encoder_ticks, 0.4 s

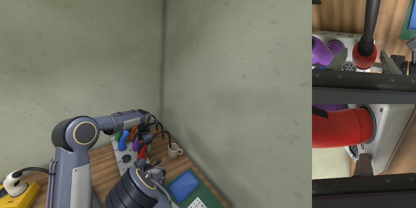R joints 110 -78 133 111 150 52 -45, 468 158 924, 52 66 -55, -34 -43 -84, 0. L joints -12 43 8 79 -25 65 -29, 543 92 1026, 3 -4 -100, -85 -53 0, 72. Torso joints 572. Base. Camera 60 5 1610, 86 5 -51, 5 -100 0
3305,1165,3560,3309,3754,2635,1536,0,1917,2541,2134,2942,1760,2785,1719,72,572,0,0,2048

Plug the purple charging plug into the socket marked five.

3312,1153,3567,3299,3739,2612,1544,0,1880,2505,2142,2834,1775,2952,1701,72,571,0,0,2048
